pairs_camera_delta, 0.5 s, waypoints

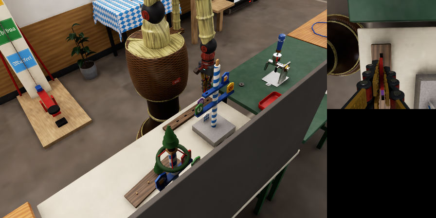R 247 -113 1380, 10 71 69, 64 49 -60, 5. Base. Camera 1012, -10 -71 -69

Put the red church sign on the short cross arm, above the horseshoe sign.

position x=-78 y=-49 z=-170 rotation rx=+0.5 ry=+0.1 rz=+0.6 grip=-5 | base forward=+0 left=+0 turn_left=+0.0
